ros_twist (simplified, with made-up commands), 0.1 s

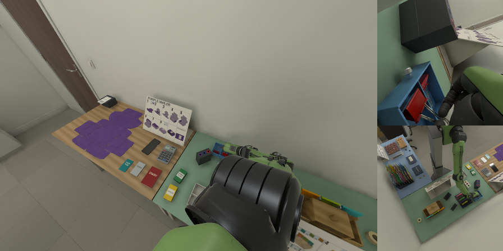R 239 -641 46, 32 -49 -81, 93 35 16, 0, tips 18 35 107, 19 56 108, 7 44 67, -10 42 60. Base. Head -49 46. Camera 103 -61 841, 46 -52 -72, -75 -66 0

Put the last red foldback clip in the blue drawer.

twist: {linear: {x: -0.002, y: 0.003, z: 0.012}, angular: {x: 0.00, y: 0.00, z: 0.00}}
gripper: {position: 0.000}
thumb: {thumb_x: 0.000, thumb_y: 0.000, thumb_z: 0.000}
index: {index_x: 0.000, index_y: 0.000, index_z: 0.000}
middle: {middle_x: 0.000, middle_y: 0.000, middle_z: 0.000}
ring: {ring_x: 0.000, ring_y: 0.000, ring_z: 0.000}
cmd_vel: {linear: {x: 0.000, y: 0.000}, angular: {z: 0.00}}
head: {pan: 0.00, tilt: 0.00}
